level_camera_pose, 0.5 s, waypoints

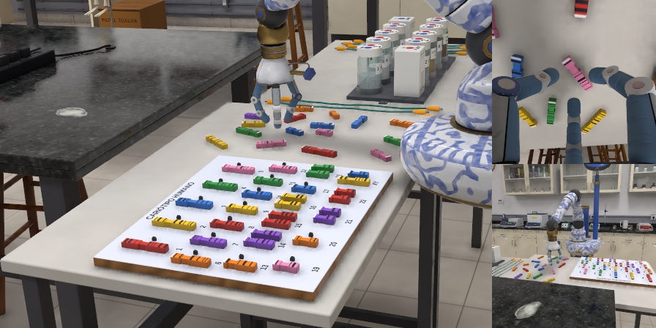R 41 586 1834, 1 100 0, -87 1 -49, 41, tips 0 -28 146, 25 14 146, -25 14 146. Base. Camera 1506, -2 35 93, 100 5 0
R510646708501600500413501451041t500500500i500500500m500500500 B500500500

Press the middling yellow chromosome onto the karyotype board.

R497648745500600501409501459041i500500499
